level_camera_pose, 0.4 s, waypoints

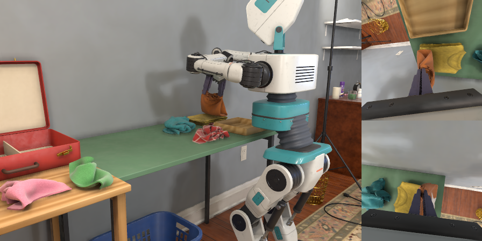R 157 237 2024, -25 96 12, 72 11 68, 9. L 244 234 1928, -3 84 54, -74 35 -58, 3. Base. Camera 421, 0 20 98, 100 0 0
R539559756475596512572511568009 L561559732497584554426535442003 B500500500

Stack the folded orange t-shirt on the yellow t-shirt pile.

R524576742480596521573500568006 L546576718491583555425531441000
